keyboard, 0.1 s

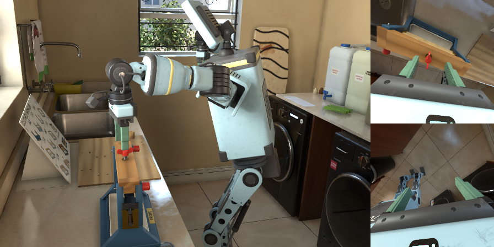R 106 372 2094, 0 100 0, 25 0 97, 110. L -178 390 1000, 0 100 1, -39 -1 92, 66. Base. Camera 666, 1 31 95, 100 -3 0

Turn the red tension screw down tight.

L> d1
